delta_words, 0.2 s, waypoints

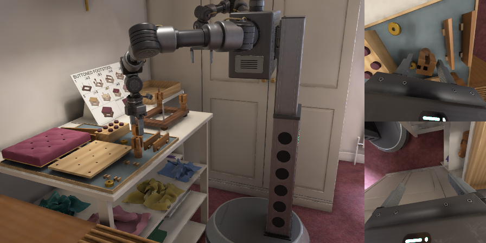R 111 321 2039, 0 100 0, -93 0 36, 110. L -213 503 1344, 0 100 0, 59 0 -81, 60. Base. Camera 575, -1 33 94, 100 3 0

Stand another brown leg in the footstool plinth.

R right 0 L down 2 close 32 B500500500
